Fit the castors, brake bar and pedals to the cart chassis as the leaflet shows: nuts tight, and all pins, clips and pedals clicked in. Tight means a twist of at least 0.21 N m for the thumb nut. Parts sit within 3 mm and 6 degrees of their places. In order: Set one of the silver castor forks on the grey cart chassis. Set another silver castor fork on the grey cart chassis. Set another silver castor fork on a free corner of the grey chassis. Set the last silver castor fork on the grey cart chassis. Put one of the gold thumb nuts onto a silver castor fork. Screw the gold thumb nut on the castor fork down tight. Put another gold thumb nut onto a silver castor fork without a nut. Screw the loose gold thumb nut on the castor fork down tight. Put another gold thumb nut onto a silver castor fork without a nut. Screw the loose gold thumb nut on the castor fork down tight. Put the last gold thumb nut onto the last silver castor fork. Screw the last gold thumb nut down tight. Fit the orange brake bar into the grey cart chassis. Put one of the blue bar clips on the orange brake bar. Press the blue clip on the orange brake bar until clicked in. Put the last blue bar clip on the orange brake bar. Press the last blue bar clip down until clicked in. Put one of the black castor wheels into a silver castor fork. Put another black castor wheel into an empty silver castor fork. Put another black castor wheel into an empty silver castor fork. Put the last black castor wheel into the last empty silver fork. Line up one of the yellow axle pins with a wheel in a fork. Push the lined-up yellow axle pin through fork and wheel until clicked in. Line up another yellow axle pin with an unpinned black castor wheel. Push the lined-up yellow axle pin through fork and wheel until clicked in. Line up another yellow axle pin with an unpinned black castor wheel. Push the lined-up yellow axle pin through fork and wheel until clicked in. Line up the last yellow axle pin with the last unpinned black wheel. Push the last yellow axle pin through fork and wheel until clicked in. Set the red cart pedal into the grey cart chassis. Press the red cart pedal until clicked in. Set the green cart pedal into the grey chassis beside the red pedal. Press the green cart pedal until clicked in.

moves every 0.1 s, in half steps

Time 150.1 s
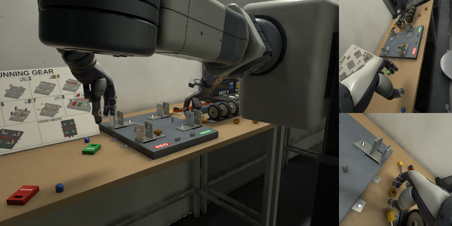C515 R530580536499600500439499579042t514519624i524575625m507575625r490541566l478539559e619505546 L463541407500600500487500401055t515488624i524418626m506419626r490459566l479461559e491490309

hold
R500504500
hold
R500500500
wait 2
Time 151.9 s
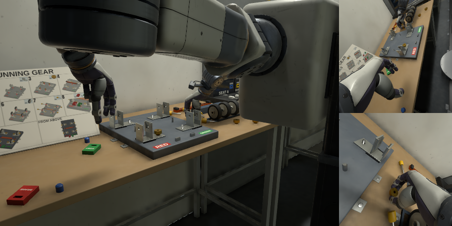C515 R530582536499600500439499579020t515528624i524564625m506564625r490541564l479539558e619506546 L463541407500600500487500401055t515488624i524418626m506419626r490459566l479461559e491490309

R500488500m500492497r500500497
R500468500i498490497m500491496r500500497l501501498
R492434498i499490497m500491497l501501498
R478404491r500500497l500500498e491452500 Le500498500
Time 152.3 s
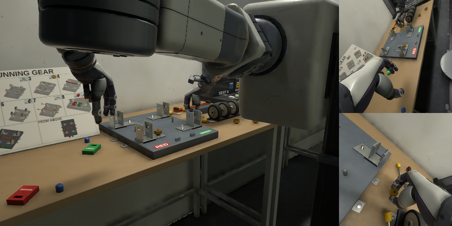C515 R529573536499600500439499579019t515529624i524564625m506564625r490541561l479540555e620503546 L463541407500600500487500401055t515488624i524418626m506419626r490459566l479461559e491490309

R452390479500498500500l500500498e463444501
R423398466498496499500t501518494r500500497l500500498e427446497
R397424455499496497500e391462492
R379448447501496498500r499501498l500501498e371472483
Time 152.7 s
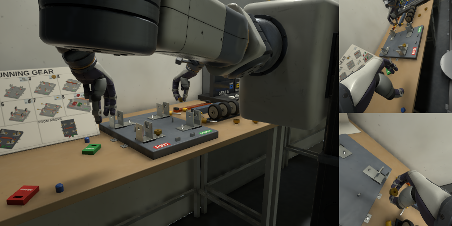C515 R514556529500600500437500578019t515529624i524564625m506564625r491541558l479540553e608494546 L463541407500600500487500401055t515488624i524418626m506419626r490459566l479461559e491490309

R369474444500496500500e365482473
R369494444500496500500
R369508444500496500500t501518495r500501499l500501499
R372522443500496500500
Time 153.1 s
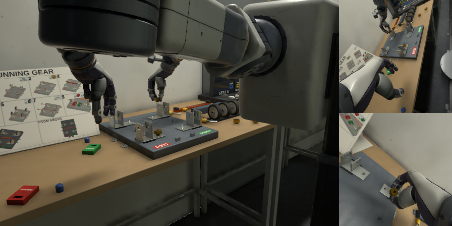C515 R488555518501600500435501576019t515529624i524564625m506564625r490542557l478542551e581492539 L463541407500600500487500401055t515488624i524418626m506419626r490459566l479461559e491490309

R375534445499496502500e383524438
R377546446499496502500e388530429
R398550457501496503500
R430548470
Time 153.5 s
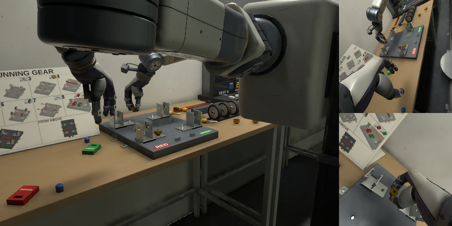C515 R466563508501600499433501574019t515529624i524563625m506564625r490542556l478542551e559498526 L463541406500600500487500401055t515488624i524418626m506419626r490459566l479461559e491490309

R463538485
R482522495r500501499
hold
R499502502
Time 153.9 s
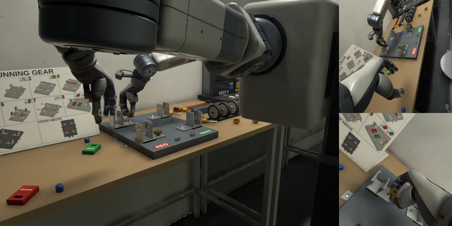C515 R462567507500600500433500574019t515529624i524563625m506564625r490543556l478542551e555502522 L463541407500600500487500401055t515488624i524418626m506419626r490459566l479461559e491490309

R500502500
hold
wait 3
R501502498501500498500
R501506498
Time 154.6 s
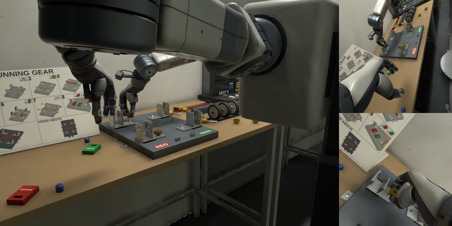C515 R462567507500600500433500574019t515529624i524563625m506564625r490543556l478542551e555502522 L463541407500600500487500401055t515488624i524418626m506419626r490459566l479461559e491490309

R501510498
R500512500
R500512500
R500512500
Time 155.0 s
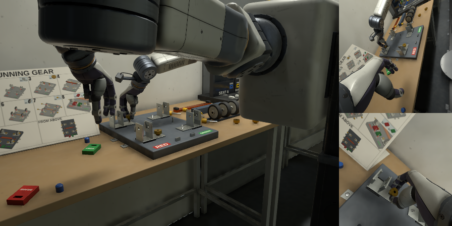C515 R463569507501600500433500574019t515529624i524563625m506564625r490543556l478542551e554503522 L463541407500600500487500401055t515488624i524418626m506419626r490459566l479461559e491490309

R500512500
R500512500
R500512500
R500510500
